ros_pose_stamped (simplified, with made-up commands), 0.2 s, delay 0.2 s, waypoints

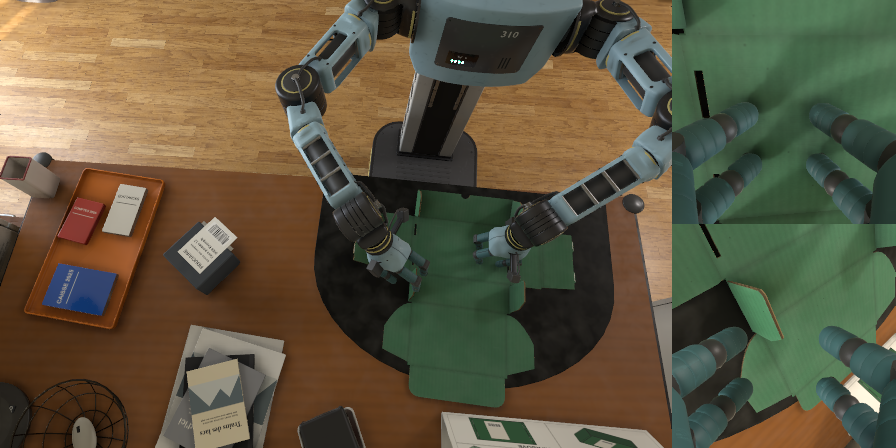R 620 -114 117, 21 52 -83, 30 77 56, 42, tips 19 -29 131, 19 29 131, -19 29 131, -19 -29 131. L 522 87 23, 0 -10 -100, 0 -100 10, 30, tips 19 23 131, 19 -23 131, -19 -22 131, -19 23 131. Base. Camera 836 -219 980, -34 -6 -94, -14 99 -2
right_pose: {position: {x: 0.6205, y: -0.1138, z: 0.1169}, orientation: {x: 0.178, y: 0.940, z: 0.287, w: 0.056}}
right_gripper: {position: 0.0420}
right_thumb: {thumb_x: 0.0186, thumb_y: -0.0294, thumb_z: 0.1306}
right_index: {index_x: 0.0186, index_y: 0.0287, index_z: 0.1309}
right_middle: {middle_x: -0.0186, middle_y: 0.0293, middle_z: 0.1307}
right_ring: {ring_x: -0.0186, ring_y: -0.0289, ring_z: 0.1308}
left_pose: {position: {x: 0.5219, y: 0.0870, z: 0.0225}, orientation: {x: 0.999, y: 0.001, z: 0.002, w: 0.050}}
left_gripper: {position: 0.0298}
left_thumb: {thumb_x: 0.0186, thumb_y: 0.0227, thumb_z: 0.1308}
left_index: {index_x: 0.0186, index_y: -0.0232, index_z: 0.1307}
left_middle: {middle_x: -0.0186, middle_y: -0.0223, middle_z: 0.1306}
left_ring: {ring_x: -0.0186, ring_y: 0.0230, ring_z: 0.1312}
base: {forward: 0.0000, left: 0.0000, turn_left: 0.000}

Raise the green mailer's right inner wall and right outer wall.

right_pose: {position: {x: 0.5434, y: -0.2152, z: 0.0869}, orientation: {x: 0.110, y: 0.932, z: 0.343, w: 0.040}}
right_gripper: {position: 0.0418}
right_thumb: {thumb_x: 0.0185, thumb_y: -0.0298, thumb_z: 0.1308}
right_index: {index_x: 0.0186, index_y: 0.0289, index_z: 0.1308}
right_middle: {middle_x: -0.0186, middle_y: 0.0295, middle_z: 0.1307}
right_ring: {ring_x: -0.0186, ring_y: -0.0290, ring_z: 0.1308}
left_pose: {position: {x: 0.5204, y: 0.0870, z: 0.0180}, orientation: {x: 0.998, y: 0.004, z: 0.001, w: 0.057}}
left_gripper: {position: 0.0340}
left_thumb: {thumb_x: 0.0186, thumb_y: 0.0231, thumb_z: 0.1311}
left_index: {index_x: 0.0186, index_y: -0.0286, index_z: 0.1320}
left_middle: {middle_x: -0.0186, middle_y: -0.0273, middle_z: 0.1331}
left_ring: {ring_x: -0.0186, ring_y: 0.0241, ring_z: 0.1309}
base: {forward: 0.0004, left: 0.0007, turn_left: 0.000}
